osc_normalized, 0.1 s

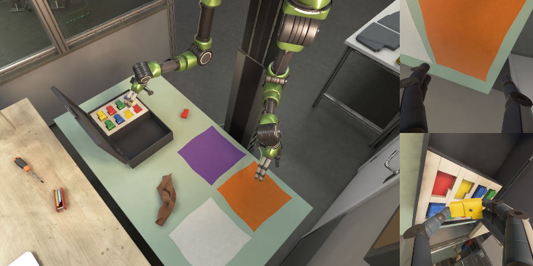R 528 -320 998, 54 -12 -83, 74 53 41, 52, tips 0 -35 145, 12 34 146, -12 35 146. L 281 427 980, 33 34 -88, -94 6 -33, 126, tips 0 75 145, 12 -74 147, -12 -74 147. Base. Camera 898 581 2084, -39 -39 -83, -74 67 3

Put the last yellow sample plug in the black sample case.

[0.017, -0.002, -0.004, -0.031, 0.060, 0.086, 0.41, 0.000, 0.000, 0.000, 0.000, 0.000, 0.000, 0.000, 0.000, 0.000, 0.000, 0.000, 0.000, 0.000, 0.000, 0.000, -1.00, 0.000, 0.000, 0.000, 0.000, 0.000, 0.000, 0.000, 0.000, 0.000, 0.000, 0.000, 0.000]
